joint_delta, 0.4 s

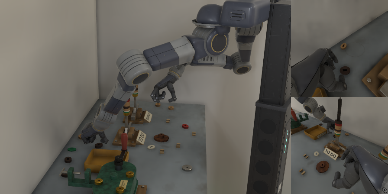R joints 62 40 -100 102 66 -55 5, 374 -12 134, -33 38 -86, 76 65 0, 24, tips 16 20 106, 16 74 108, 7 43 74, -10 40 66, -21 39 60. L joints 58 76 -137 72 54 2 70, 525 295 30, 4 -40 -92, -100 -10 0, 25, tips 16 -19 107, 16 -75 107, 7 -44 74, -10 -40 66, -22 -39 60. Torso joints 660. Base. Camera -433 1482 782, 49 -80 -34, -85 -52 1

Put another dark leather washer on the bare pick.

R499500501500499500501500t500500500i500500500m500500500r500500499l500500500 L503476512487494497491501t499500500i500500500m500500500r500500500l500500500
